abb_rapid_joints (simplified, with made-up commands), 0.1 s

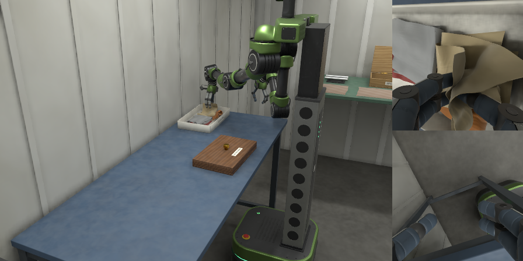R joints 63 -6 133 28 -96 145, 285 -505 922, 1 0 -100, -96 28 -1, 50, tips 0 -34 145, 12 33 147, -12 33 147. L joints -46 57 37 9 -84 137, 553 -233 929, -1 45 -89, 2 -89 -45, 0, tips 0 4 142, 12 -7 146, -12 -7 145. Torso joints 604. Base. Camera -350 1886 1690, 40 -84 -38, -91 -42 -1
T_ROB_R: MoveAbsJ [63.1,-5.9,133.2,28.4,-96.1,144.5], v10, fine, tool0;
T_ROB_R: g_MoveTo 50.0;
T_ROB_R: Set_thumb [0.0,-34.1,145.5];
T_ROB_R: Set_index [11.5,33.0,146.8];
T_ROB_R: Set_middle [-11.5,33.0,146.6];
T_ROB_L: MoveAbsJ [-46.0,56.9,37.4,9.2,-84.3,136.9], v10, fine, tool0;
T_ROB_L: g_MoveTo 0.0;
T_ROB_L: Set_thumb [0.0,3.8,141.9];
T_ROB_L: Set_index [11.5,-7.1,145.7];
T_ROB_L: Set_middle [-11.5,-7.3,145.1];
Set_torso [603.7];
Set_base [0.0,0.0,0.0];

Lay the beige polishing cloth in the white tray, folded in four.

T_ROB_R: g_MoveTo 50.5;
T_ROB_R: Set_thumb [0.0,-33.8,145.5];
T_ROB_R: Set_index [11.5,33.4,146.9];
T_ROB_R: Set_middle [-11.5,33.3,146.6];
T_ROB_L: MoveAbsJ [-45.9,56.5,38.2,9.0,-84.9,136.5], v40, fine, tool0;
T_ROB_L: Set_thumb [0.0,-9.3,135.0];
T_ROB_L: Set_index [11.5,6.2,139.0];
T_ROB_L: Set_middle [-11.5,4.7,139.2];
Set_base [-0.2,0.1,0.0];
